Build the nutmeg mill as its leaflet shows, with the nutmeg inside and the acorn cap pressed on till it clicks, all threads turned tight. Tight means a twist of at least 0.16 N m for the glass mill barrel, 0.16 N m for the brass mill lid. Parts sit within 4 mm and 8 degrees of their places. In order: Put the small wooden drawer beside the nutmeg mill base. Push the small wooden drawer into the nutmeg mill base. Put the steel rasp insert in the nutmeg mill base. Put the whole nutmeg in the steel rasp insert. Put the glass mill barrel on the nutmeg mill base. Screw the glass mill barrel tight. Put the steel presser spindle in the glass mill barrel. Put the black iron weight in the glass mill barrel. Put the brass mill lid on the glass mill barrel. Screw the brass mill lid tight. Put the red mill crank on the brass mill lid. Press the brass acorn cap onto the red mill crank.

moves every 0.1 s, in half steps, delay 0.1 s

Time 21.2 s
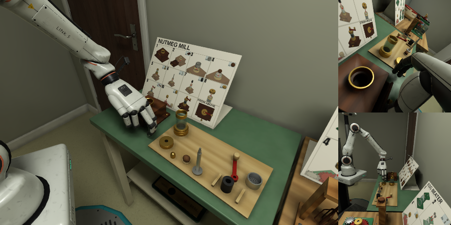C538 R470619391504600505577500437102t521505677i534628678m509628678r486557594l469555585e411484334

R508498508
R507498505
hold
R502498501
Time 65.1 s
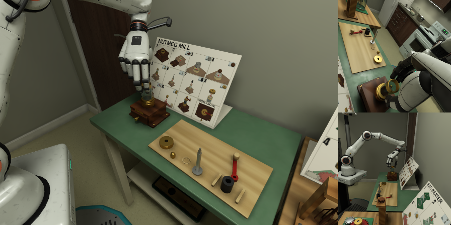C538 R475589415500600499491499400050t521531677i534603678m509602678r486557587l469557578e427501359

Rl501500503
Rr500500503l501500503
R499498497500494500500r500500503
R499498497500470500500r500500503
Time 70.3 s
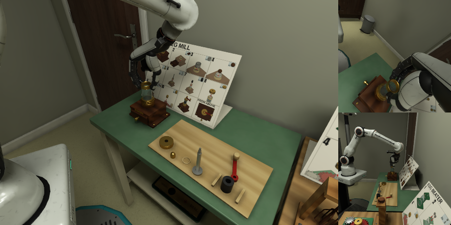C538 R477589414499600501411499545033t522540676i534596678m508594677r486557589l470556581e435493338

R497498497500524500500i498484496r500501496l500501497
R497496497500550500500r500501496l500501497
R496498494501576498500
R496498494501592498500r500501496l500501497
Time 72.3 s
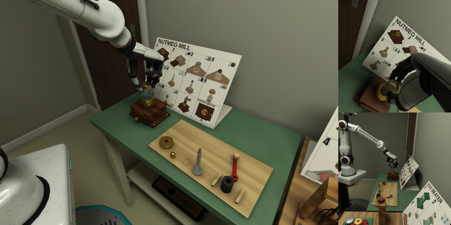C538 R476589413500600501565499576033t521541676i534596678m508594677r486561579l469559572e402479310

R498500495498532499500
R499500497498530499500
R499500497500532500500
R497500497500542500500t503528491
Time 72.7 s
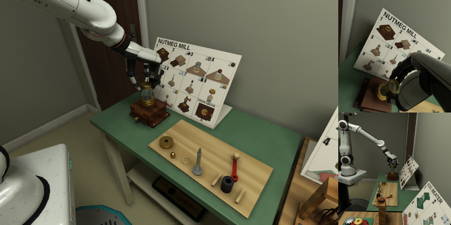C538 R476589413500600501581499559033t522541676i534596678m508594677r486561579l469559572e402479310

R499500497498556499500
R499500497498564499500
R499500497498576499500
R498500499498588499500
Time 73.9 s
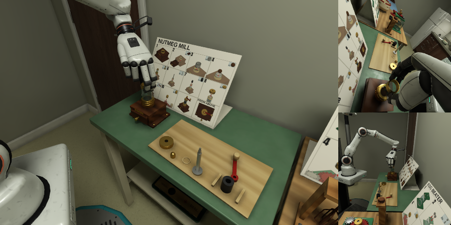C538 R475589414501600499540499408033t518540676i534595678m509595677r486561579l469559572e418493351

R499498497501536503500t508525492
R498498499501542503500i497487496m500487495
R498496499501544503500t509525493
R496496498502538501500
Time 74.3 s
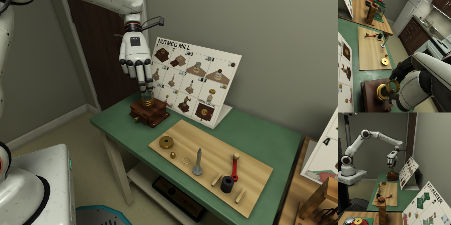C538 R476589414501600499510499400033t516541675i534595678m509595677r486561579l469559572e423498357

R496498498502526501500t513524493
hold
Rt515524493m499488496
hold
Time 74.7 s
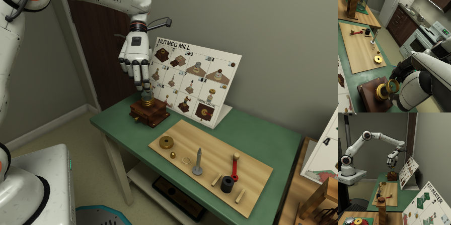C538 R475589414500600499492499400032t514541675i534595678m510594677r486561579l469559572e426501359

Rt515523494
Rt507511498i499494499m500494499
Rt499500500i500499500m501500500
Rt500499500i500501500m500501500
Rt500498500i500502500m500501500
R499498497t501498500i499502500m500502500
Rt501497500i499503500m500503500
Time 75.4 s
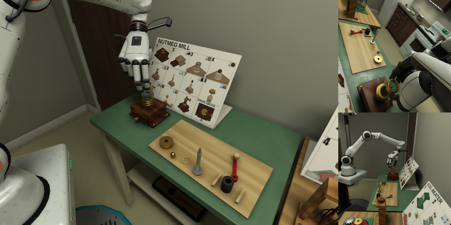C538 R475589414500600499491499400036t513539675i535597678m510597678r486561579l469559572e427501359

Rt504494501i499505500m499505500r500500504l500499502
Rt505494501i500504500m499503500r500499506l501497507
Rt505496501i500501500r500495507l501498505
Rt504498500i500499500r500497508l501498508
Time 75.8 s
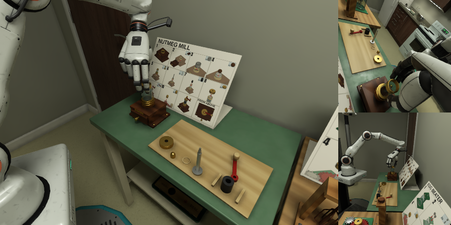C538 R475589414500600499491499400046t517534676i534602678m509601678r486561583l469558574e427501359

Rr499500505
Rr500501505l501499506
Rr500500503l500500503
hold
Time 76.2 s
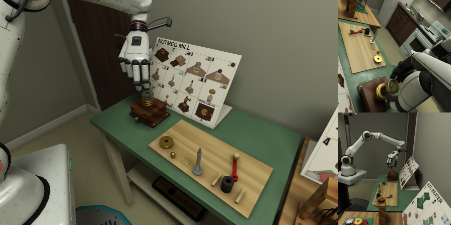C538 R475589414500600499491499400048t521532676i534601678m509601678r486559591l469556582e427501359

Rr500499502l500500501
R501484498
R502464496
R517458477500494500500l501500500
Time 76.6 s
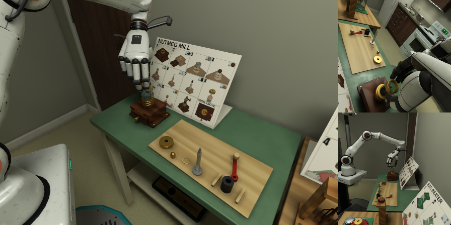C538 R476587414500600499491499400048t521532676i534601678m509601678r486557594l469556585e427501359

R540468448500486500500
R556482422500480500500
R560490408500476500500
R559496399498472499500
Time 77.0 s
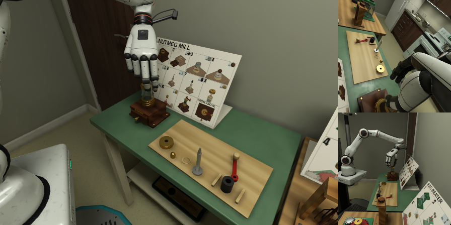C538 R485581402500600500503500400048t521532676i534601678m509601678r486557594l470556585e426495351

R557500400498470499500
R557504400499468497500
R558506397499468497500
R555506400499470497500
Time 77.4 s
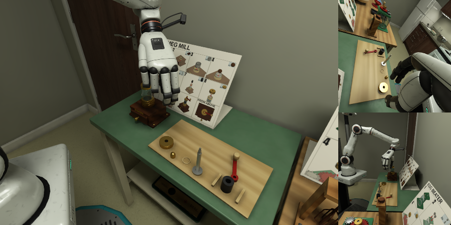C538 R498582381499600501527501404048t521532676i534601678m509601678r486557594l470556585e423487336

R556508398497470497500
R553510399497470497500
R551514398497470497500
R548516401499474497500
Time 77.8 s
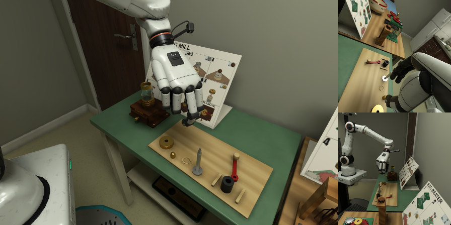C538 R510584359499600501549501413048t521532676i534601678m509601678r486557594l470556585e418482323

R541516411499478497500
R531516429497484497500
R520518445497488497500
R507514468
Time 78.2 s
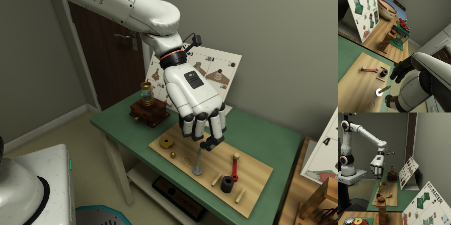C538 R519588341499600501562501421048t521532676i534601678m509601678r486557594l470556585e414481316

R501506487499498497500
R499498497
hold
Rt500499500
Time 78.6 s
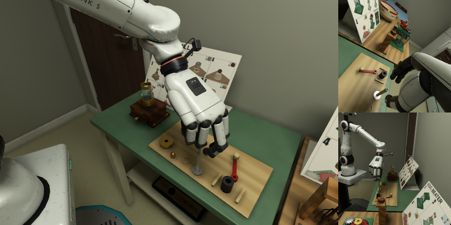C538 R519590338500600500563500423048t521532676i534601678m509601678r486557594l470556585e413480314

R500510500t500505500i500494500m500494500
R500528500t500511500i500489500m500489500
R501540498t501504500i500498500m500498500r500500499
R499542497t501514497i499493498m500494497r500500496l500500497
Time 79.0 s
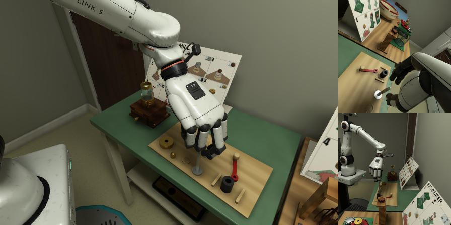C538 R519594338500600500563500423034t521539676i534594678m509593678r486557594l470556585e414481315

R498536499t500501500i500497500m500497500r499500500l500499500
R498536499m500496501r500500501l500500501
R498526499t500498502
Rt501508499i499496499m500497499r500500499l500501499
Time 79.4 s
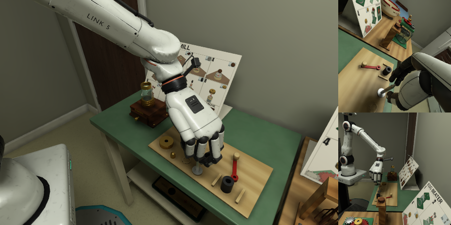C538 R519602338500600500563500423028t521542676i534590678m509591678r486557593l470555584e418482318

Rt502520495i499491497m500491496r500500496l501500496
Rt500502500i500499500m500498500r499500500l501500500
Rt499493502i501503501m500502501r500500502
Ri501501502m500499502
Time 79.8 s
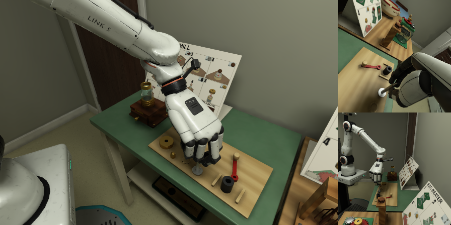C538 R519603338500600500563500423012t522552674i533586677m509586677r486557592l470556583e419482318

Ri500497501l500500501
Ri500495500
Ri500494500m500495500
Ri500494500
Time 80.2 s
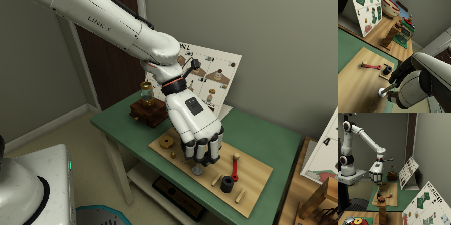C538 R519603338500600500563500423019t521543677i534584678m509584678r486557594l470555585e419482318

Ri500495500m500495500
Ri500494500m500495500
Ri500494500m500495500
Rm500495500
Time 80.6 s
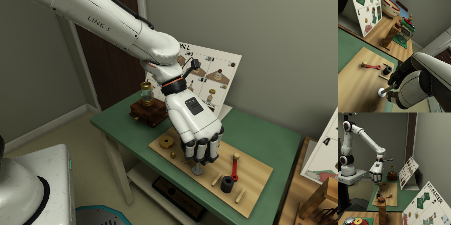C538 R519603338500600500563500423013t521543677i534578679m509577678r486557594l470555585e419482318

Rt500506499i499498499m500499499r500500499l500500499
Rt501510498i499497498m500498498r500500497l501500497
Rt501513497i499496498m500498498r500500496l501501496
Rm500497499r500500496l501501496
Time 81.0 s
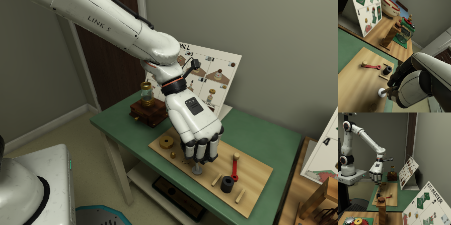C538 R519603338500600500563500423004t522549676i533573677m509574677r486557592l470556583e419482318

Rt500505499r500500496l501501496
R501498498m499496499r500500496l501501497
Rt500505499i499496499r500501496l501501497
Rt500506499r500501496l500501497
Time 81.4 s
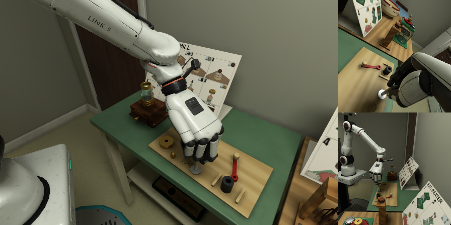C538 R519603338500600500563500423002t522550676i533573677m509574677r486557587l470557578e419482318

Rt500507498r500501496l500501497
Rt500508498i499496499m500496498r500501496l500501497
R496486500r499501497l500501497
R491464505500496500500m500495498r499501497
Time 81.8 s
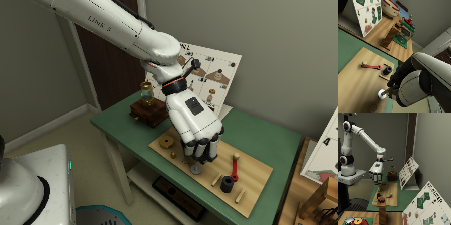C538 R519603338500600500563500423001t522551676i533572678m508573677r486558582l470558574e419482318

R483442523500490500500t500508498r499502498
R469430545500484500500
R458428567500478500500
R451434581500474500500
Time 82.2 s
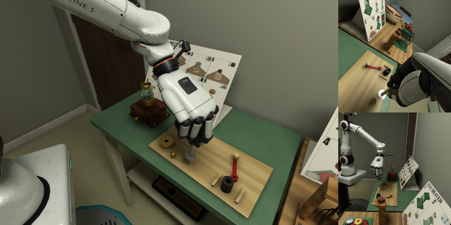C538 R514590346501600500570499429000t522551676i533572678m509573677r486560580l469559573e411480314

R447438590501472503500
R446442592501470503500
R447446595501468503500
R447450597501466503500
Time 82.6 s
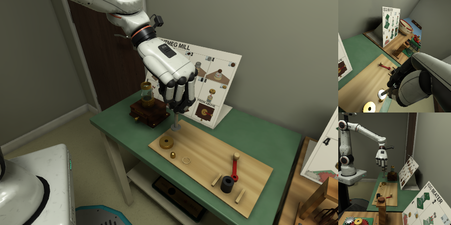C538 R503577365501600499584498446000t522551676i533572678m509573677r486560580l469559573e403479310

R447452597503468503500
R444454598504468502500
R442456601504468502500
R445460600503468503500
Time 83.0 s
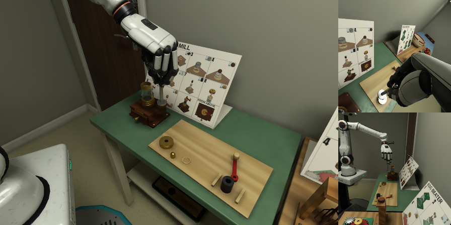C538 R491567387502600499595498468000t522551676i533572678m509573677r486560580l469559573e401479309

R447466597503472503500
R449472591503476503500
R456484575502480501500
R468498554502486501500
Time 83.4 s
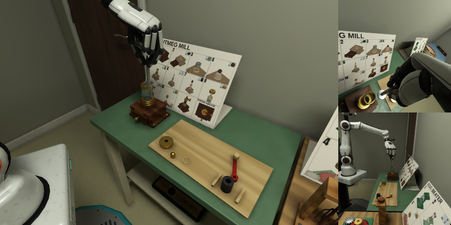C538 R480560408501600499599499487000t522551676i533572678m509573677r486560580l469559573e403479314

R481504529504492502500
R493502510
hold
hold
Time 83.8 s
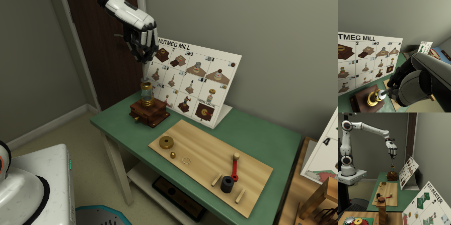C538 R476561414501600500600499492000t522551676i533572678m509573677r486560580l469559573e404480317

R499500497
R499512497503500499500t500506498m500496498r500501499
R501524498503500497500t499505499i500497499
R501526498t499504499m500497499r500501500
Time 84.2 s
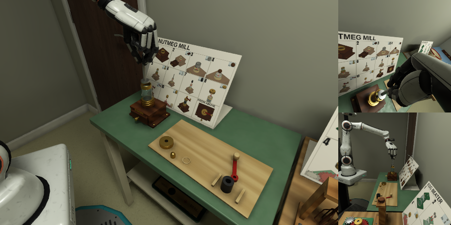C538 R476563414501600501600499492001t522551676i533572678m509573677r486560580l469559573e404480316

R499526497i500498499r500500501l500500501
R499536497t499504499i499499500r500500502l501499502
R499548497r500499503
R499556497t499503499l501499502
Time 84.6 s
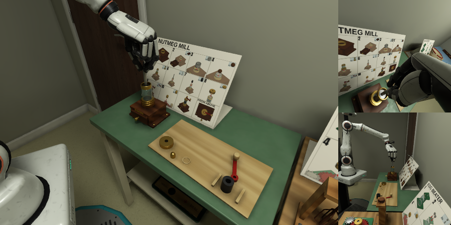C538 R476571414502600501600498492001t521550676i534572678m509573678r486560581l469558574e404480317

R501554498r500499502l501499502
R502544496
R500530496r500500502
R499512497l500500501
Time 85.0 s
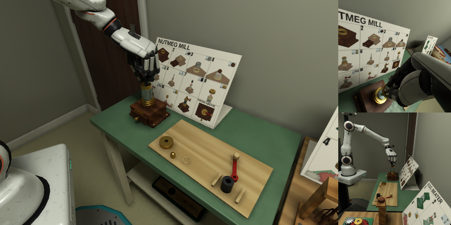C538 R476582414502600501600499491001t521550676i533571678m509573678r486559584l470557576e405480321

R499500497
Rt500503499
Rr500499501l501500501
Rt500502500i500499500m500498499
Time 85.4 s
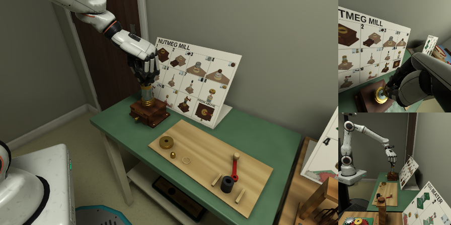C538 R476583414502600501600499491001t521550676i533572678m509573678r486559585l469557577e406480321

Rt500501500m500499500r499500500l501500500
Rt500499500i500501500m500501500r500501499l500500499
R499502497t500498500i500502500m500501500
Rt500498500m500502500
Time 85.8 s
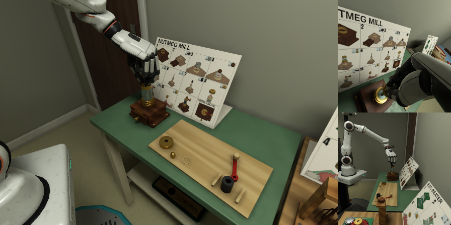C538 R476583414502600501600499491002t521549676i534572678m509574678r486559585l469557577e406480321

Rt500497500i500503500m500503500
Rt500493500i500507499m500508500r500499502l500500501
R501500498t500489500i501516499m500516500r500498504l500500502
Rt500494500i501517500m500517500r500497505
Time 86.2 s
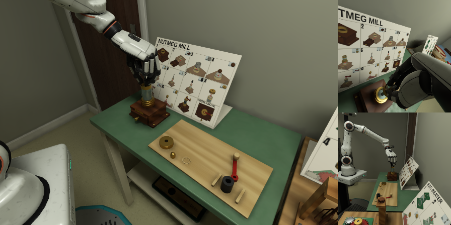C538 R476583414502600501600498491012t521545676i533577678m509579677r486559586l469557577e406480321

Rt500499500i500509500m500514500r500498504l500500502
Rt500503500i499501500m500502500r500500503l500500502
Rt500504500m500496500r500500503l500500502
Rl500500502
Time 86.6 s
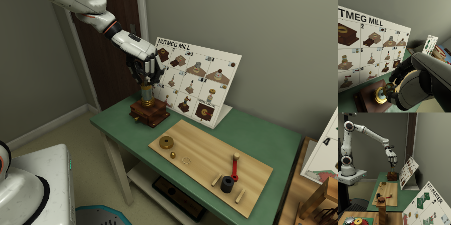C538 R476583414502600501600498491028t521542676i534589678m509593678r486557591l469557580e406480321

Rm500497500r499500502l501500502
Rl501500502
R499494497t500495500i500505500m500504500
R499476497t500490500i500510500m500510500l500499502
R501454494t500489500i500511500m500511500
